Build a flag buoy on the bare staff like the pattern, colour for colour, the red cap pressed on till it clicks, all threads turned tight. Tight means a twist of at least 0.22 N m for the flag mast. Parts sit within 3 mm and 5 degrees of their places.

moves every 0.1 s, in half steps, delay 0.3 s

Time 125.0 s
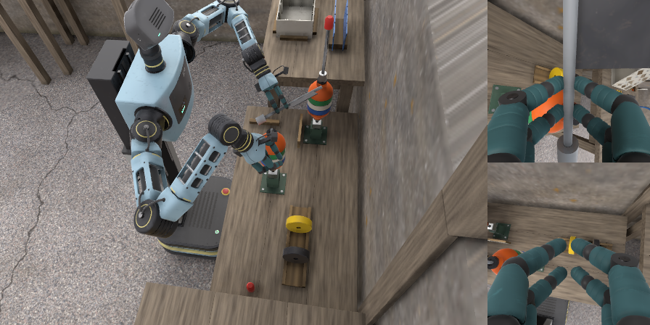C556 R508741409555583508501509400004t519490631i519510631m481510631r481490631e428734362 L518776492545558432494426433006t519511630i519489631m481489631r481511630e466744602

L499446471498526459500
L497450472498526459500
L493454473496526460500
L492458475495526458500
L489462480495524458500
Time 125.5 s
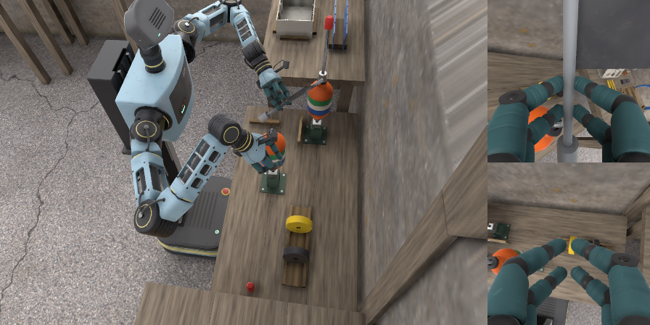C556 R508741409555583509501509400004t519490631i519510631m481510631r481490631e428734362 L519763484545544422459433439006t519511630i519489631m481489631r481511630e469743600

L487466483497524457500
L485470483497524457500
L484476486495524458500
L482480486495522458500
L482482488493522456500
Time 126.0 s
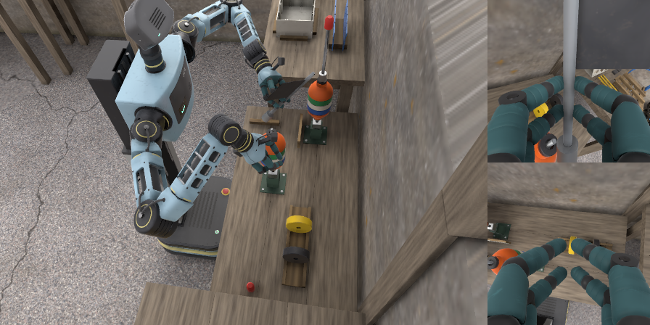C556 R508741409555583509501509400004t519490631i519510631m481510631r481490631e428734362 L517754479541529413430449450006t519511630i519489631m481489631r481510630e470742599

L481484490493522456500
L479488491493522456500
L478492493493520456500
L474498494492520459500
L470506495492518461500
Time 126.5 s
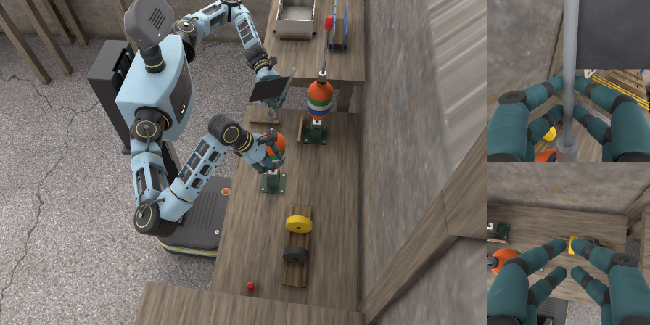C556 R508741409555583509501509400004t519490631i519510631m481510631r481490631e428734362 L513749476531512406408477467006t519511630i519489631m481489631r481510630e470741600

L472518497493512473500
L479530497496506484500
L487526499
hold
hold
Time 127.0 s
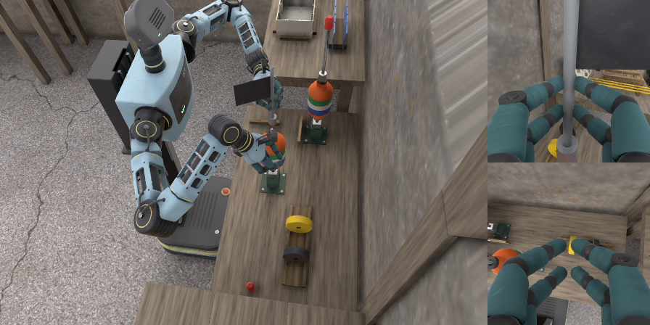C556 R508741409555583509501509400004t519490631i519510631m481510631r481490631e428734362 L508751475522501403403499478006t518511630i519489631m481489631r481510630e470741600

hold
L498500500
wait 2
L496506501499500502500
L496514499
L496518499497500503500
L498520500
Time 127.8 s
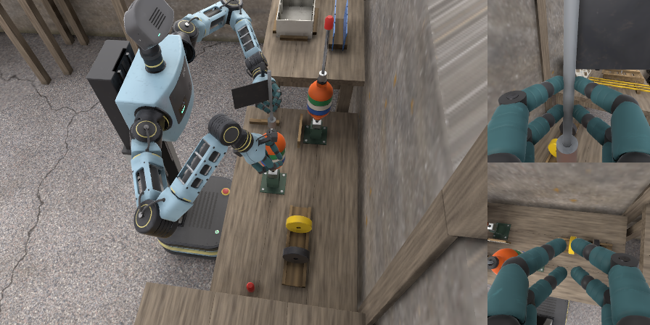C556 R508741409555583509501509400004t519490631i519510631m481510631r481490631e428734362 L508753474522500402402500478006t518511630i519489631m481489631r481510630e469744600

L498520500
L496520501
L496518501e499512496
L498518500e498514499
L498518500m500521489r500481490
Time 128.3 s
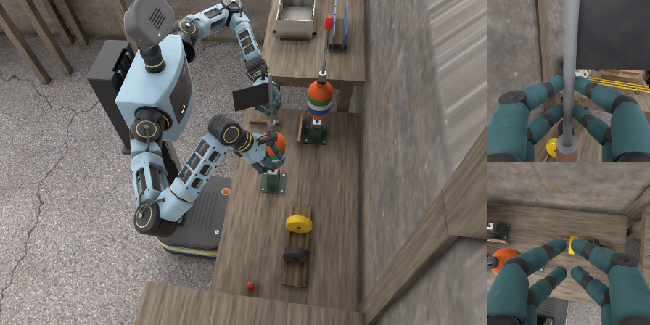C556 R508741409555583509501509400004t519490631i519510631m481510631r481490631e428734362 L508757474522499402402498478006t518511630i519489631m481489631r481510630e469747599

L498516500
L496512501
hold
hold
hold
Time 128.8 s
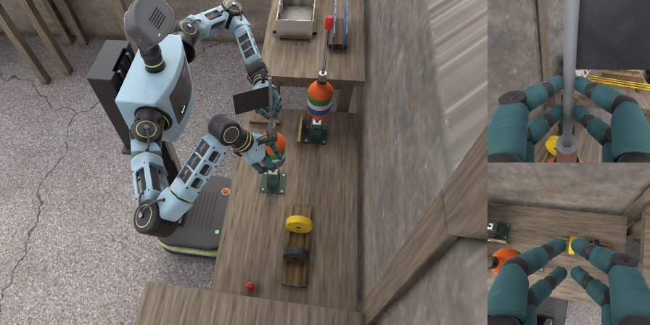C556 R508741409555583509501509400004t519490631i519510631m481510631r481490631e428734362 L508761474522499402402498478006t518511630i519489631m481489631r481510630e468750599

hold
Lt500491497i500516493m500516493r500486494
Lt500497499i500506498m500506498r500495498
Lt500501500i500499500m500499500r500501500
Lt500503500i500497500m500497500r500503500
Lt500505500i500495500m500495500r500505500
Lt500511500i500488499m500490499r500511500
Lt500509500i500490499
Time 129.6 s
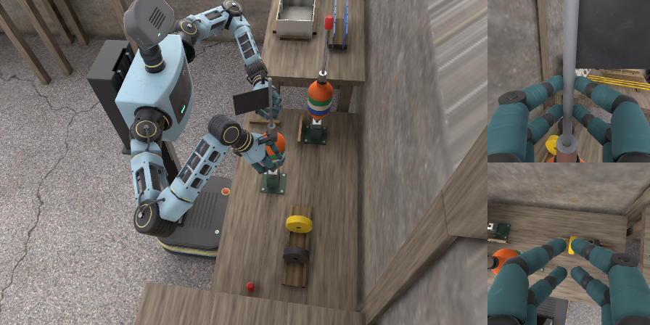C556 R508741409555583509501509400004t519490631i519510631m481510631r481490631e428734362 L507762474522499402402498478008t519512631i519488632m481487631r481511631e468750599

Li500493499m500494500
L498498500i500498500
hold
L497498505
L494500524
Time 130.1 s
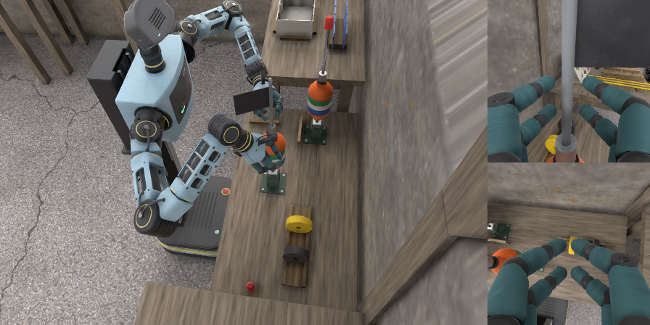C556 R508741409555583509501509400004t519490631i519510631m481510631r481490631e428734362 L507762474522499402402498478030t519523631i519477631m481478630r481522631e468750599

L487500547
L483500564
L482500567
L488500549
hold
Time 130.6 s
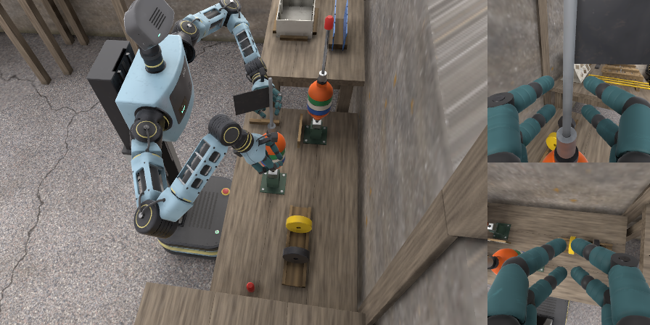C556 R508741409555583509501509400004t519490631i519510631m481510631r481490631e428734362 L506762479522499402402498478030t519523631i519477631m481477631r481523631e466748601

hold
L498500500
hold
R497496505 L497498503
R497490519 L503500518500498502500
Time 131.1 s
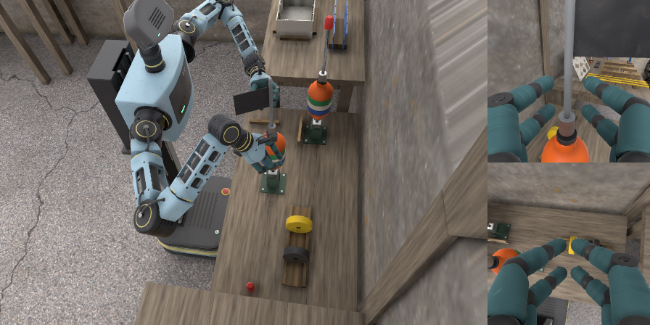C556 R508741409555583509501509400004t519490631i519510631m481510631r481490631e428734362 L505762486522499402402498478030t519523631i519477631m481477631r481523631e459742606

R499480537500498498500 L510502539499496504500
R502462564500490498500 L519506567498486509500
R502444588499484496500 L523506591500476515500
R502426603499476496500 L526508611501466518500
R502418611497472497500e598460551 L530508625503460520500
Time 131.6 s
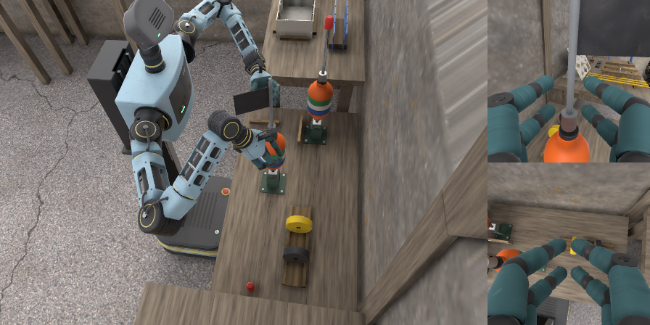C556 R508738414556583509503509400004t519490631i519510631m481510631r481490631e433734363 L506763492524500403403496476030t519523631i519477631m481477631r481523631e455740608

R502420613496470499500e589440558 L536510631507458519500
R505430616492472500500e576420563 L541510630511458518500
R505456618487476505500e562412567 L546510616517460510500
R506484612486480510500e555426569 L550510599522466505500
R504524580488486509500 L546510577518476499500
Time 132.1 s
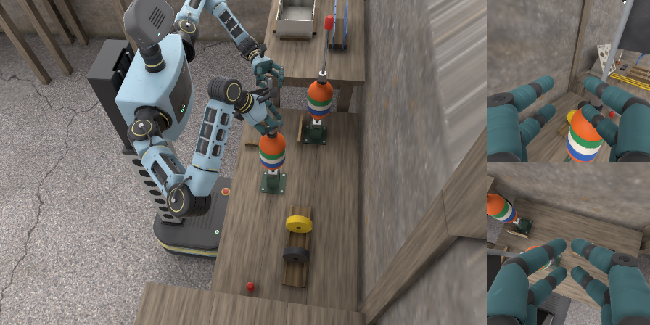C556 R509722437554582518522506403004t519490631i519510631m481510631r481490631e454725375 L514765518550508414415484450030t519523631i519477631m481477631r481523631e435730613

R499554544 L537508557512486499500
R484566517 L522504531
R464558511500500500500
R433538529
R413516555
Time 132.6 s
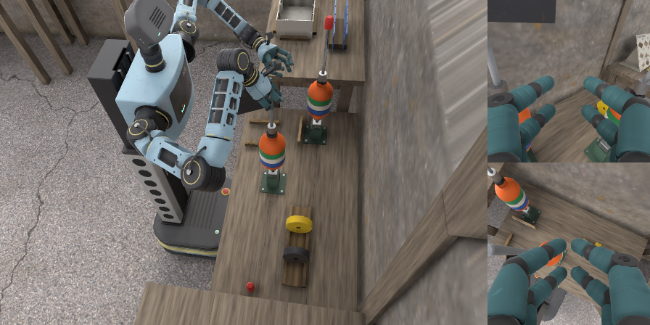C556 R510725454548586515531500405004t519490631i519510631m481510631r481490631e461716383 L523767535563517424425489435030t519523631i519477631m481477631r481523631e430726613

R410504585e524462539
R426500606e533442564
R455500621e541438589
R485500626r500499500
R518500626 L498498499
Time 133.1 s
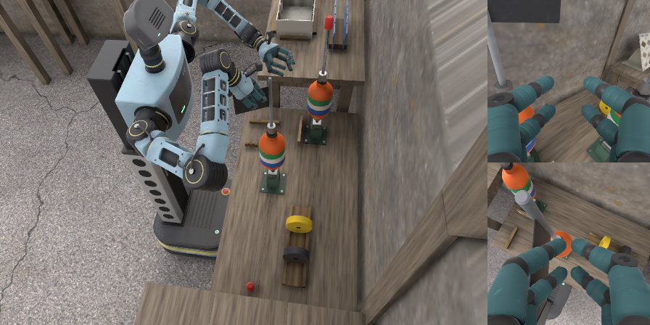C556 R496731464549586515531499405004t519490631i519510631m481510631r481491631e463717385 L524767535564518425425489434030t519523631i519477631m481477631r481523631e430726613

R549500618t500498500
R577500598
R599500574
R616498543
R625498513
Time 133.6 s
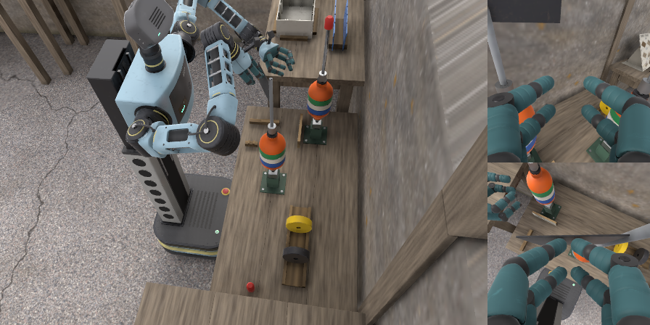C556 R497731491547587514531499405004t519490631i519510631m481510631r481490631e471706407 L524767535564518425425489434030t519523631i519477631m481477631r481523631e430726613

R626498478
R621498448
R603498418
R583498396
R553498377
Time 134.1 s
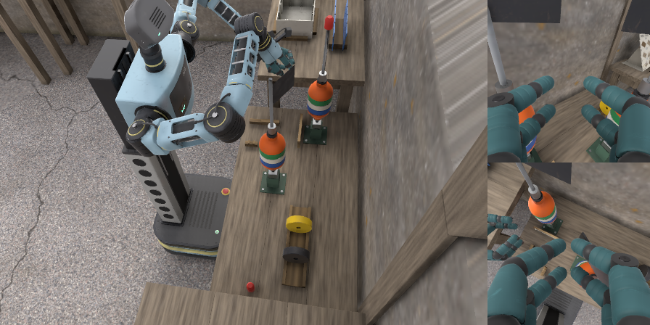C556 R525732496547587515531499405004t519490631i519510631m481510631r481490631e475708419 L524767535564518425425489434030t519523631i519477631m481477631r481523631e430726613

R524500368m500501500
R487500369
R458500375
R427498391
R403498411
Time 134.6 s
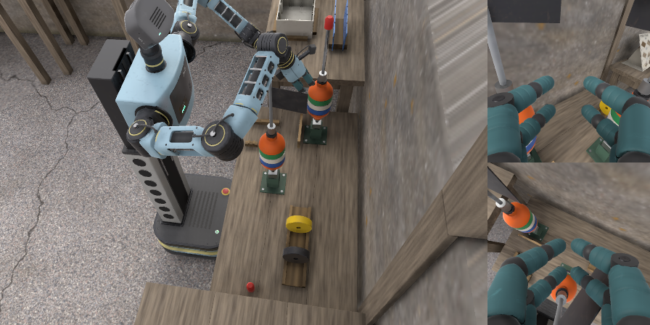C556 R536732474548586516531500405004t519490631i519510631m481510631r481490631e473711407 L524767535563518425425489434030t519523631i519477631m481477631r481523631e430726613

R382500441
R372500469
R369502503
R372502533
R386500564
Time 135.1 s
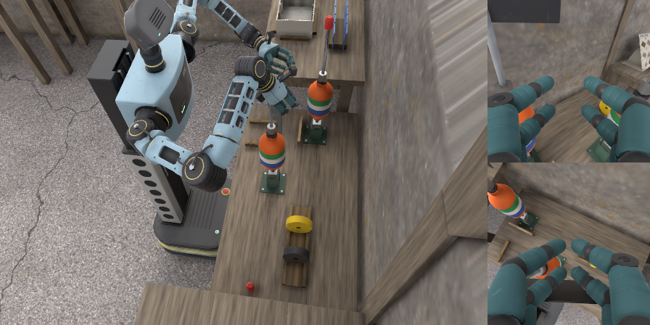C556 R519731455549586516531500405004t519490631i519510631m481510631r481490631e462715385 L524767535563518425425489434030t519523631i519477631m481477631r481523631e430725613

R405500590
R434500612
R460500626
R494500630e551458611
R523500624
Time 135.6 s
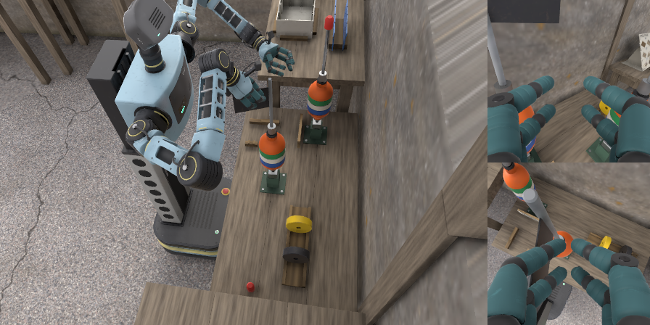C556 R495732465549586515531499405004t519490631i519510631m481510631r481490631e460712384 L524767535564518425425489434030t519523631i519477631m481477631r481523631e430726613

R555500612t500499501
R582500595
R606498566
R621498537
R627498503
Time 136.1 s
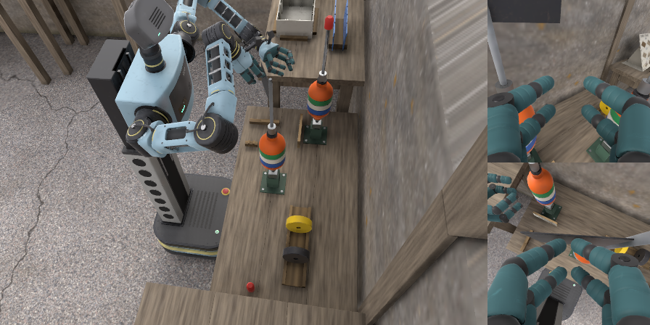C556 R498732492547587514531499405004t518490631i519510631m481510631r481490631e470704407 L524767535564518425425489434030t519523631i519477631m481477631r481523631e430726613

R625498472
R615500440
R599498413
R575498388
R546500375
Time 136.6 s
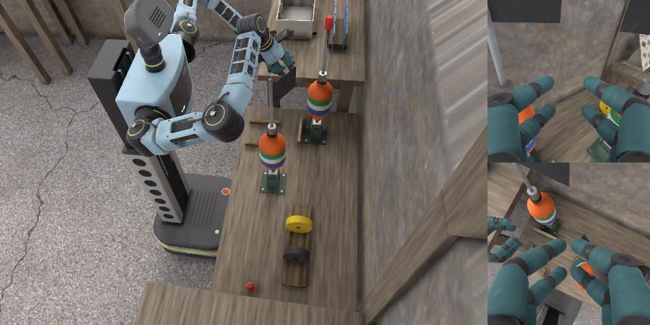C556 R524732497547587515531500405004t518490631i519510631m481510631r481490631e474706419 L524767535564518425425489434030t519523631i519477631m481477631r481523631e430726613

R512500369
R481500371
R447498381
R419498395
R397500419
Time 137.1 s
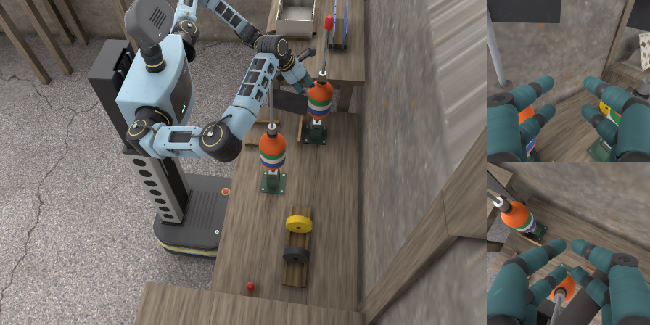C556 R536732473548586516531500405004t518490631i519510631m481510631r481490631e472710405 L524767535563518425425489434030t519523631i519477631m481477631r481523631e430726613

R387500444
R399500470
R420500487
R452502498
hold
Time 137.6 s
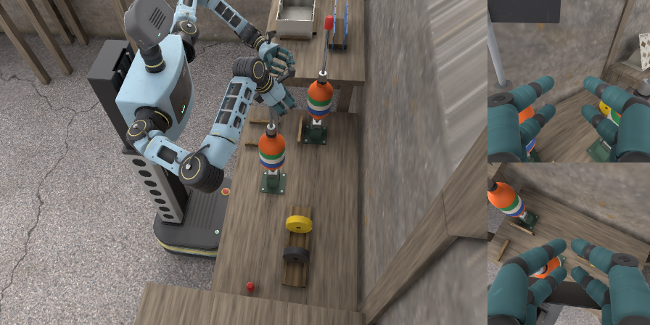C556 R518732454549586516531500405004t518490631i519510631m481510631r481490631e460714384 L524767535563518425425489434030t519523631i519477631m481477631r481523631e430726613

R492500500
hold
hold
hold
hold
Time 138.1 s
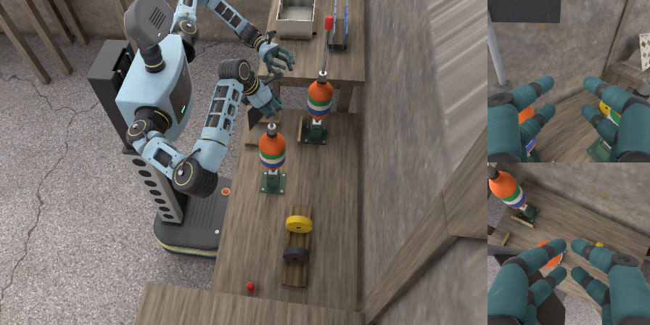C556 R511732453548586515531500405004t518490631i519510631m481510631r481490631e456714380 L524767535563518425425489434030t519523631i519477631m481477631r481523631e430726613

R497498497
L497498497
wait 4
R478500504
R457500511
R430500532
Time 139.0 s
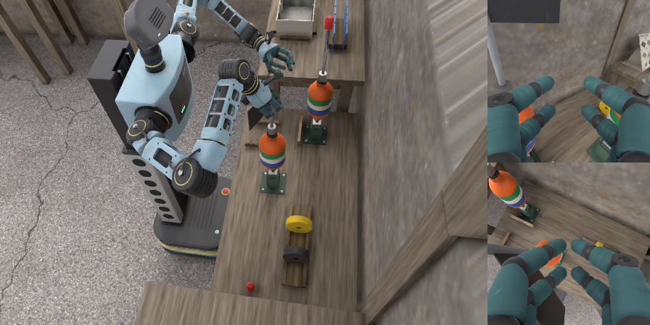C556 R510732453548586515531500405004t518490631i519510631m481510631r481490631e456714380 L524767535564518425425489434030t519523631i519477631m481477631r481523631e430726613

R413498557e509472520
R413500586e528460544
R428500605e543452570
R457502621
R489500627
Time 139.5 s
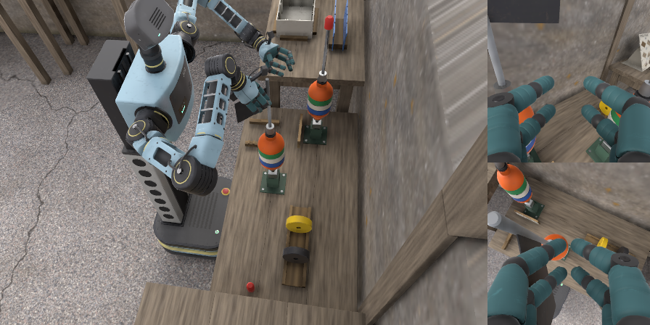C556 R499732460548586515531500405004t518490631i519510631m481510631r481490631e456712380 L524767535563518425425489434030t519523631i519477631m481477631r481523631e430726613

R522500625
R551500617
R579500598
R601498573
R618498540
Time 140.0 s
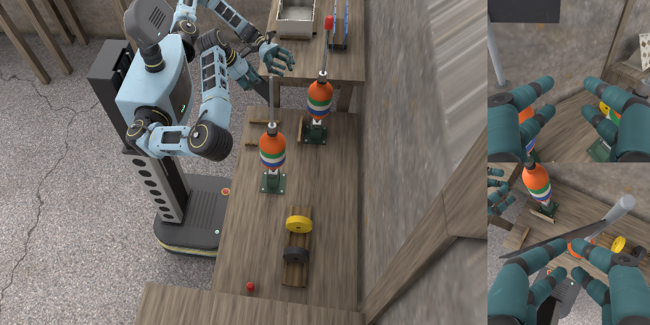C556 R494732485548587514531499405003t518491631i519510631m481510631r481490631e467702400 L524767535564518425425489434030t519523631i519477631m481477631r481523631e430726613

R628498509
R628498476
R620500446
R602498416
R580498393
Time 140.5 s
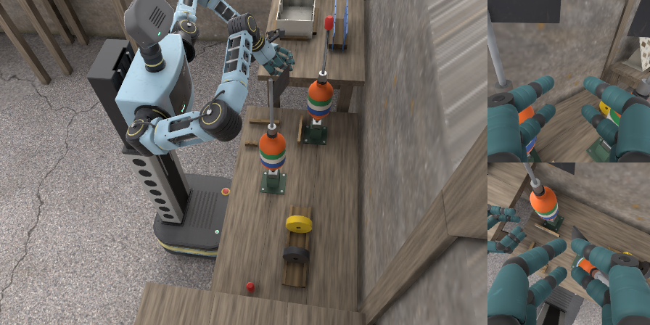C556 R517732498547587515531499405004t518490631i519510631m481510631r481490631e473703417 L524767535564518425425489434030t519523631i519477631m481477631r481523631e430726613

R550498374
R520500367
R485500368
R454500378
R423498394
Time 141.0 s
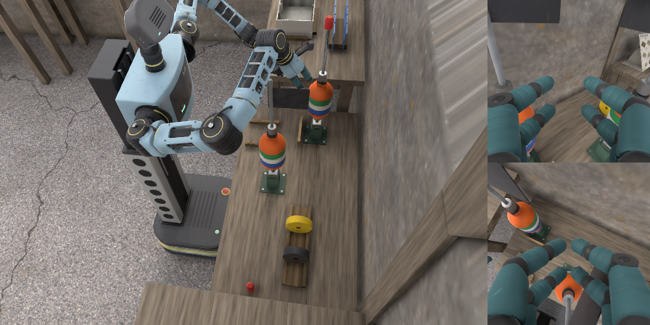C556 R536732479548587515531500405004t518490631i519510631m481510631r481490631e473707409 L524767535563518425425489434030t519523631i519477631m481477631r481523631e430725613

R400500414
R380500442
R371500471e441498441
R370500507
R373500537
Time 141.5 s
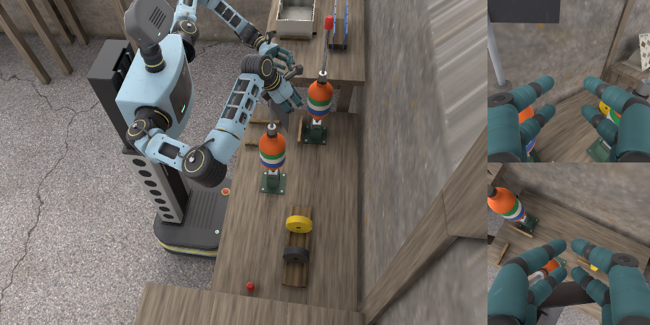C556 R524732456549586516531500405004t518490631i519510631m481510631r481490631e462712387 L524767535563518425425489434030t519523631i519477631m481477631r481523631e430725613

R388502570
R408500594
R437502615
R464500627
R498500629e553458612
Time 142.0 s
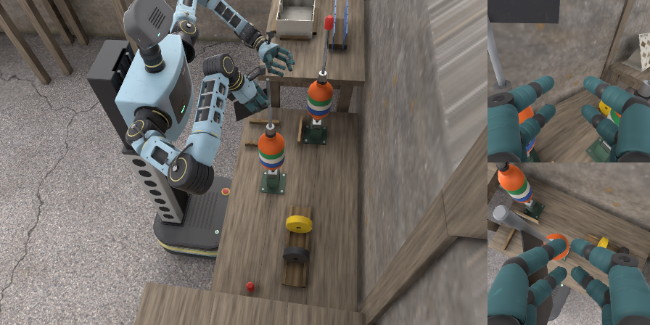C556 R498732461549586515531499405004t518490631i519510631m481510631r481490631e455709380 L524767535563518425425489434030t519523631i519477631m481477631r481523631e430726613

R527500623e546468614
R561498608
R585500592
R609500563
R622500533
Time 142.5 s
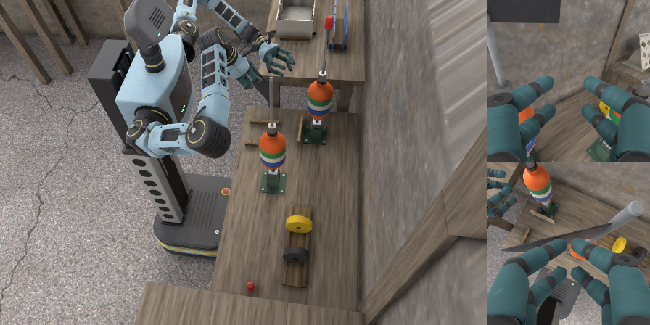C556 R497732489547587514531499405003t518491631i519510631m481510631r481490631e468699406 L524767535564518425425489434030t519523631i519477631m481477631r481523631e430726613

R628498498
R624498468
R612498436
R597498409
R570498385
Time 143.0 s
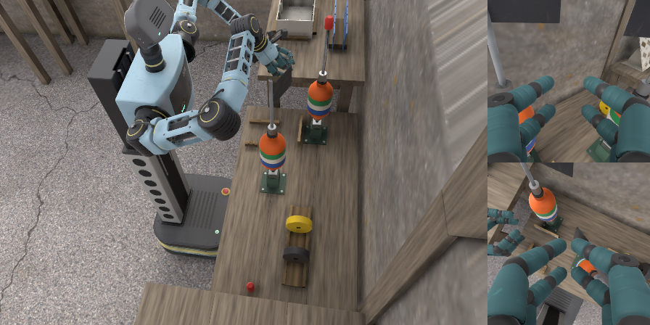C556 R519733498547587515531499405004t518490631i519510631m481510631r481490631e472701417 L524767535564518425425489434030t519523631i519477631m481477631r481523631e430726613

R542500372
R506500369
R476500372
R443498382
R416498398
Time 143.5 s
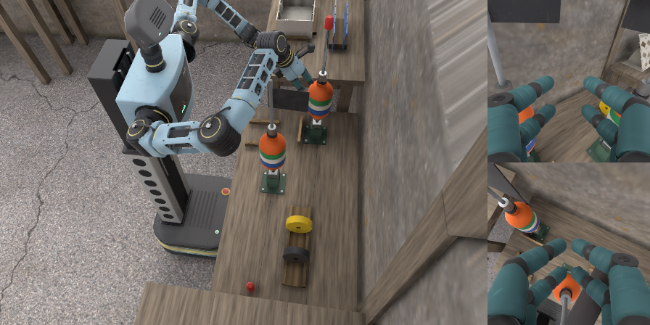C556 R536733474548586516531500405004t518490631i519510631m481510631r481490631e470707403 L524767535563518425425489434030t519523631i519477631m481477631r481523631e430726613

R394500424
R378500451
R370500486e446494450
R368500515e462484473
R378500548e488472503
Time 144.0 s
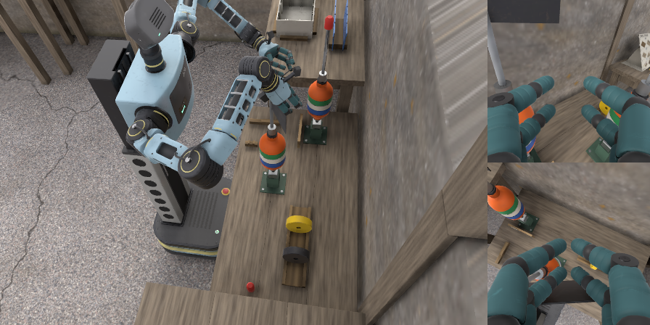C556 R522733455549586516531500405004t518490631i519510631m481510631r481490631e460710385 L524767535563518425425489434030t519523631i519477631m481477631r481523631e430726613

R391500575e514464531
R417502602e539454562
R441502618
R474500624
R499500618
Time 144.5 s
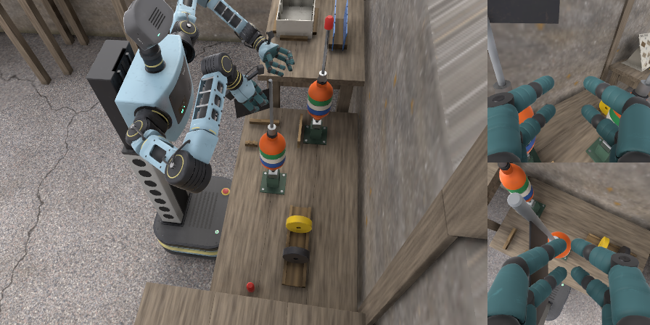C556 R497733462549586515531499405004t518490631i519510631m481510631r481490631e454707380 L524767535563518425425489434030t519523631i519477631m481477631r481523631e430726613

R517500597
R525500574t500497501
R532500554
R536500544t501496501
R540500537
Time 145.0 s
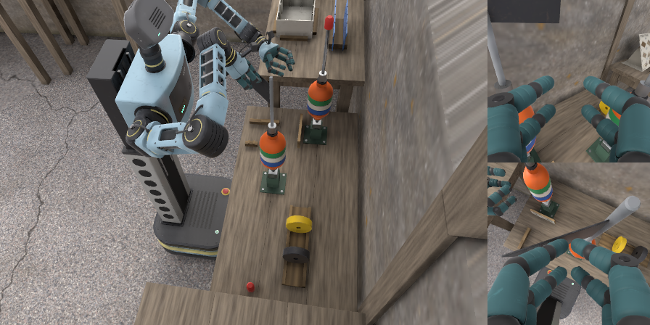C556 R494733486548587514531499405002t518492630i519510631m481510631r481490631e464698401 L524767535564518425425489434030t519523631i519477631m481477631r481523631e430726613

R546500534t500499500
R546500527t500501500i500498500
R543500522i500498500
R530500511
hold
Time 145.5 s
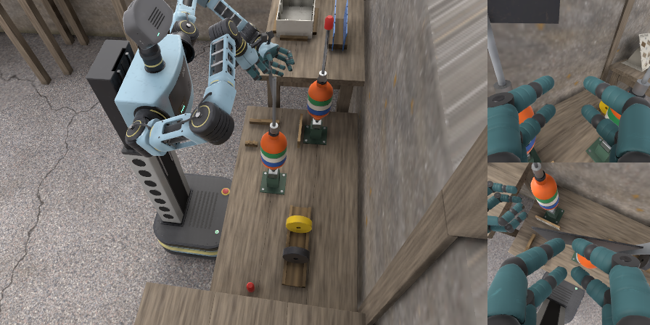C556 R502733495548587515531499405006t519489631i519511631m481510631r481490631e468698411 L524767535564518425425489434030t519523631i519477631m481477631r481523631e430726613

hold
Ri500502501
hold
R502498500i500503502
R489490499
R477480498i500504502
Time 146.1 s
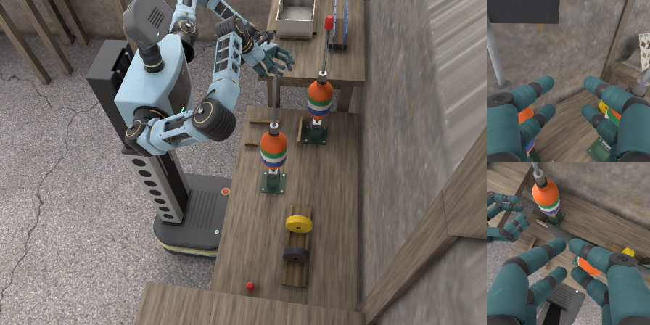C556 R506733498548586515531500405002t519490631i519508630m481510631r481490631e470698415 L523767535564518425425490434030t519523631i519477631m481477631r481523631e430726613

R469458500
R469436502500498500500t500495500i500509501m500505500r500494500
R479408499502496500500t500483500i500520500m500517500r500482500
R492392492506490499500t500480500i500520499m500520500r500480500
R503404464514480497500i500514499
R510430435520470497500i500506499
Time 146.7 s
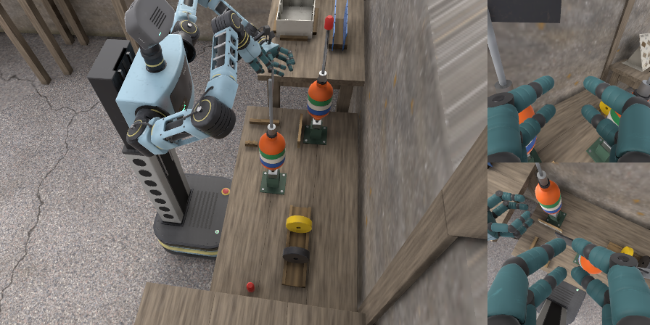C556 R503727498548586515531500405007t519489631i519512632m481511631r481489631e468695415 L524767535563518425425489434030t519523631i519477631m481477631r481523631e430726613

R514462410524464496500
R517482397526460495500
R516502386526462495500e472582375
R514518377524464498500
R512534371522470498500
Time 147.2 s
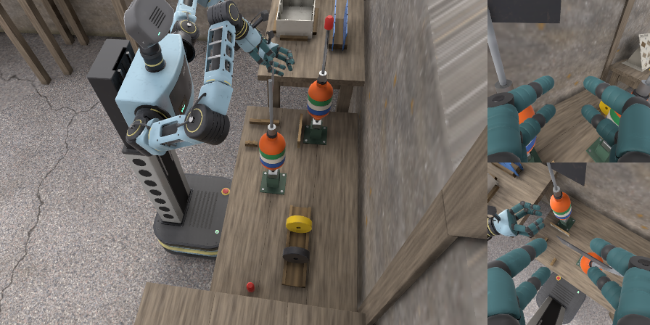C556 R504709490545583531546508411045t519469631i519531631m481530631r481470631e465696405 L524767535563518425425489434030t519523631i519477631m481477631r481523631e430726613

R509544368520474499500
R508554368516480498500
R504562371514486498500
R501568376511490501500
R498574381509494502500
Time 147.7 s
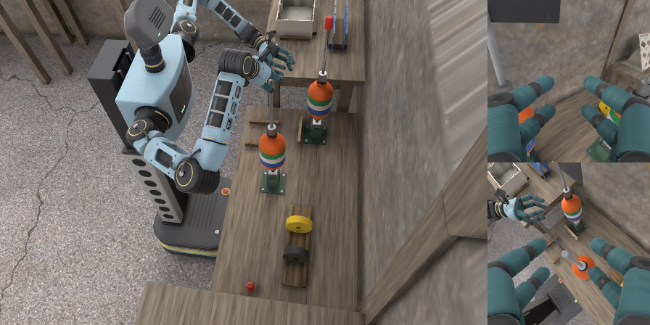C556 R507713465536574557567522429046t519469631i519531631m481531631r481469631e456716379 L524767535563518425425489434030t519523631i519477631m481477631r481523631e430726613

R496578386506496500500
R492582388504500501500
R489586391504502501500
R487590394502506501500
R484592397500508502500
